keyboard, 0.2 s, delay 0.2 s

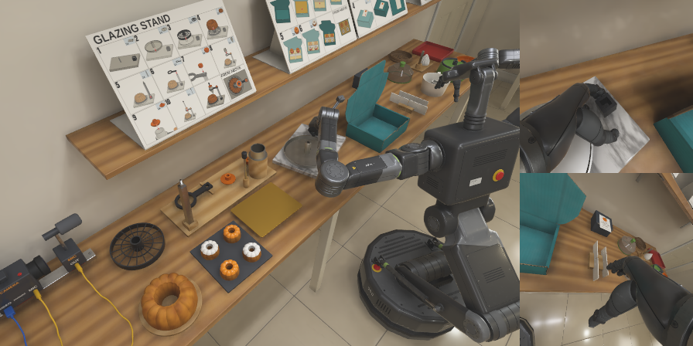R 821 796 1343, 0 100 0, -33 0 95, 96, tips 15 -12 123, 21 106 124, 4 106 125, -13 107 122, -28 104 102. L 293 935 1241, 47 85 24, 67 -16 -73, 71, tips 15 -13 124, 25 -100 124, 7 -97 126, -10 -40 66, -21 -39 60. Base. Camera 987, 0 69 72, 100 0 0

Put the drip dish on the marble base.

L> d11 s18 e4 x33 index -1 7 -2 middle 1 6 -2
